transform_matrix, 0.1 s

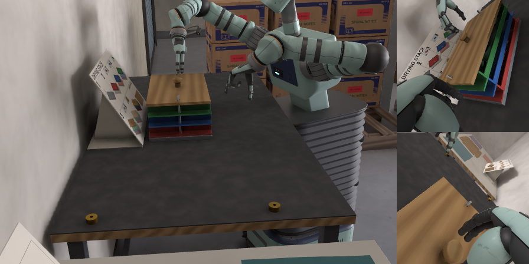R 564 -46 1030, 2 0 -100, 44 90 1, 49, tips 13 9 105, 17 71 105, 3 70 105. L 491 277 1010, 13 -5 -99, -58 81 -11, 51, tips 13 4 105, 13 -82 105, 6 -36 62. Base. Camera 1120 1454 1444, -35 -85 -39, -92 39 -3
right matrix: -0.899 0.438 0.024 0.564 0.438 0.899 -0.004 -0.046 -0.023 0.007 -1.000 1.030; gripper: 0.049; thumb: 0.013 0.009 0.105; index: 0.017 0.071 0.105; middle: 0.003 0.070 0.105
left matrix: -0.807 -0.576 0.131 0.491 -0.585 0.810 -0.046 0.277 -0.080 -0.114 -0.990 1.010; gripper: 0.051; thumb: 0.013 0.004 0.105; index: 0.013 -0.082 0.105; middle: 0.006 -0.036 0.062
base: 0.000 0.000 0.000

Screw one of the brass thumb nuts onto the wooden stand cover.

right matrix: -0.887 0.461 0.014 0.549 0.461 0.887 -0.002 -0.056 -0.014 0.004 -1.000 1.034; thumb: 0.012 0.008 0.105; index: 0.017 0.070 0.105
left matrix: -0.719 -0.685 0.117 0.500 -0.692 0.721 -0.032 0.308 -0.063 -0.104 -0.993 1.005; gripper: 0.047; thumb: 0.013 0.001 0.105; index: 0.013 -0.079 0.106
